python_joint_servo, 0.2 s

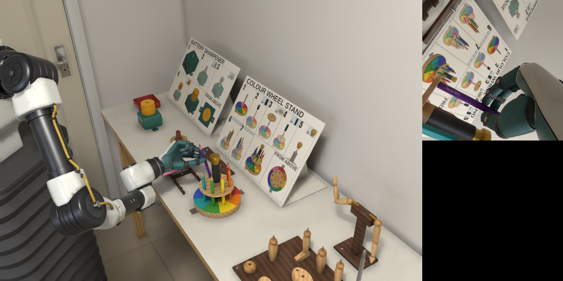R joints -33 31 97 -95 -44 46, 326 -458 958, 37 -93 -2, 93 37 5, 7, tips 15 36 124, 24 58 126, 7 57 126, -10 41 63, -21 40 57. Torso joints 451. Base. Camera -662 -943 1746, 76 35 -55, 38 -92 -5
arm.servo_j([-0.584, 0.546, 1.689, -1.662, -0.774, 0.803])
arm.gripper.move(0.007)
arm.move_thumb(0.015, 0.036, 0.124)
arm.move_index(0.024, 0.058, 0.126)
arm.move_middle(0.007, 0.057, 0.126)
arm.move_ring(-0.010, 0.041, 0.063)
arm.move_little(-0.021, 0.040, 0.057)
torso.move(0.451)
base.move(0.000, 0.000, 0.000)

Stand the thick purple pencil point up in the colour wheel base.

arm.servo_j([-0.583, 0.541, 1.684, -1.673, -0.773, 0.807])
arm.gripper.move(0.004)
arm.move_thumb(0.016, 0.038, 0.124)
arm.move_index(0.024, 0.057, 0.125)
arm.move_middle(0.007, 0.056, 0.126)
